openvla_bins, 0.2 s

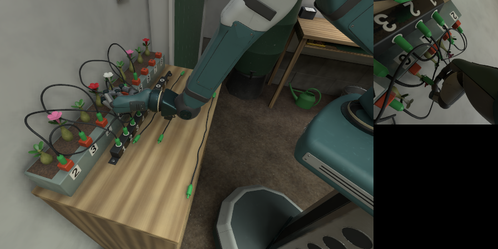R -226 -104 547, -71 -57 41, -69 47 -54, 0, tips 17 38 107, 19 51 108, 7 45 62. Base. Camera 1335, 6 -69 -72

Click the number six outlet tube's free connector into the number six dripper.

127 128 129 124 136 120 0 128 128 128 128 128 128 128 128 128 128 128 128
